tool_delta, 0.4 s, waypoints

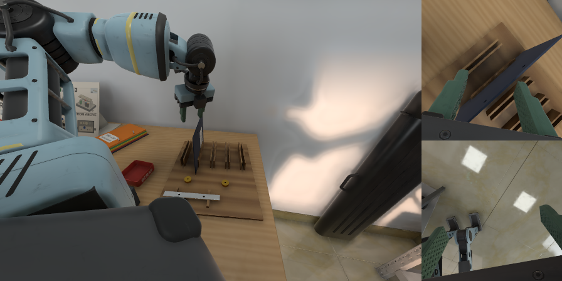R 475 222 -218, 0 100 0, 56 0 -83, 110. L -68 199 471, -21 90 38, 85 -3 52, 56. Base. Head 56 33. Camera 408, 0 54 84, 100 0 0

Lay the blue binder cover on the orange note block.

R500500500 L451496469483492547500 B500500500
